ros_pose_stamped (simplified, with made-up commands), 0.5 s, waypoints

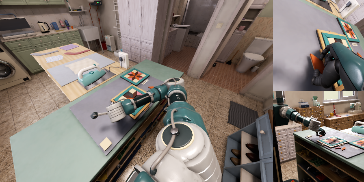R 411 -223 39, 0 0 -100, 79 -61 0, 17, tips 17 24 107, 17 68 108, 6 44 65, -10 40 58, -21 40 53. Base. Head -48 44. Camera 107 -66 575, 48 -54 -70, -75 -66 0
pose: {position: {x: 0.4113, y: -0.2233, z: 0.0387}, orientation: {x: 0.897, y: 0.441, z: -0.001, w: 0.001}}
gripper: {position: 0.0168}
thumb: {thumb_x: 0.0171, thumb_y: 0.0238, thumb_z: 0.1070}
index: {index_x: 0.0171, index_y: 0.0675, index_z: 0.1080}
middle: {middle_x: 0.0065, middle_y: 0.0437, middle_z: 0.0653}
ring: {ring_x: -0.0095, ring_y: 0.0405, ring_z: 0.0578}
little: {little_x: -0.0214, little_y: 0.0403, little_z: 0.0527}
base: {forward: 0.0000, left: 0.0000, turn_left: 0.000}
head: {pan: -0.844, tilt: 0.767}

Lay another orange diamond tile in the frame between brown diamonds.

pose: {position: {x: 0.4410, y: -0.2993, z: 0.0533}, orientation: {x: 0.960, y: 0.281, z: -0.004, w: 0.001}}
gripper: {position: 0.0022}
thumb: {thumb_x: 0.0169, thumb_y: 0.0292, thumb_z: 0.1053}
index: {index_x: 0.0185, index_y: 0.0604, index_z: 0.1055}
middle: {middle_x: 0.0065, middle_y: 0.0447, middle_z: 0.0629}
ring: {ring_x: -0.0104, ring_y: 0.0425, ring_z: 0.0560}
little: {little_x: -0.0214, little_y: 0.0411, little_z: 0.0518}
base: {forward: 0.0000, left: -0.0002, turn_left: 0.000}
